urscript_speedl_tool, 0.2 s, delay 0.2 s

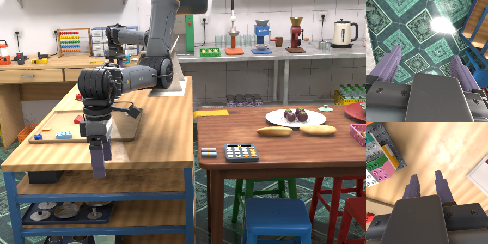R -366 537 2490, 0 100 1, 80 0 60, 32. L -218 477 1124, 0 100 0, 1 0 100, 94. Base. Camera 1527, -1 31 95, 100 3 0

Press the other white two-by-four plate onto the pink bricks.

speedl(in_tool([-0.162, -0.084, 0.026, 0.00, -0.03, -0.71]), a=5) # right
rq_move(71) # right
speedl(in_tool([0.000, 0.000, 0.000, 0.00, 0.00, 0.00]), a=5) # left
rq_move(0) # left
set_base([0.000, 0.000, 0.00])
